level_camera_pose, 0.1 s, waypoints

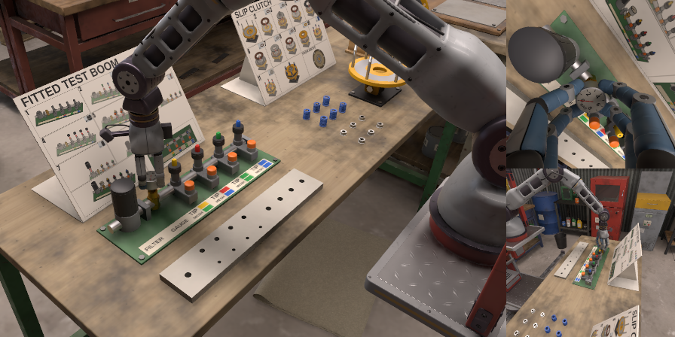R -201 679 844, 0 100 -1, -23 1 97, 18, tips 20 -16 145, 18 18 145, -18 17 146, -18 -16 146. Base. Camera 1576, 2 61 79, 100 -3 0
R450670461500600499477501597018t500500500i500500500m500500500r500500500 B500500500

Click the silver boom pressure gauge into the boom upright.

R450671461500600499477501597003t498531482i500458473m500457472r500542472
